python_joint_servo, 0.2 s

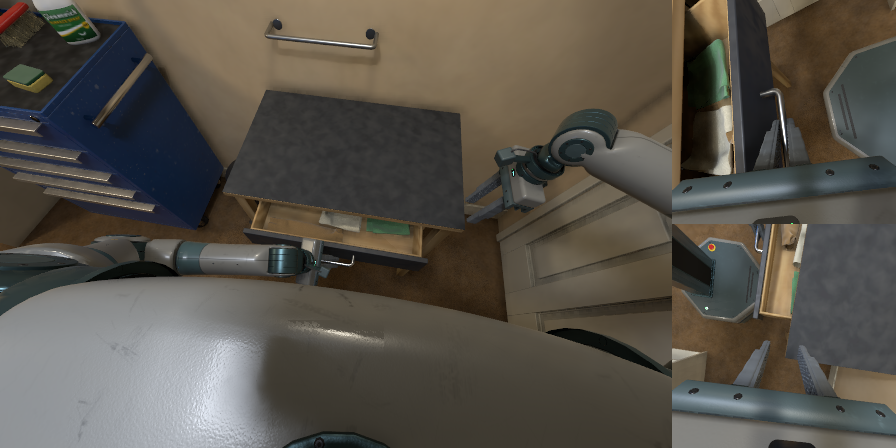R joints 54 63 -66 125 78 -83 -32, 460 -293 911, 0 18 -98, 100 0 -1, 49. L joints 20 40 -83 120 8 -56 -9, 334 50 667, 30 -43 -85, -94 1 -33, 12. Torso joints 770. Base. Camera 113 7 1472, 41 6 -91, 15 -99 0
right.servo_j([0.946, 1.104, -1.156, 2.186, 1.360, -1.449, -0.550])
right.gripper.move(0.049)
left.servo_j([0.341, 0.690, -1.444, 2.098, 0.145, -0.970, -0.149])
left.gripper.move(0.012)
torso.move(0.770)
base.move(0.000, 0.000, 0.000)

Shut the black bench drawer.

left.servo_j([0.393, 0.685, -1.434, 2.057, 0.206, -0.947, -0.176])
left.gripper.move(0.000)
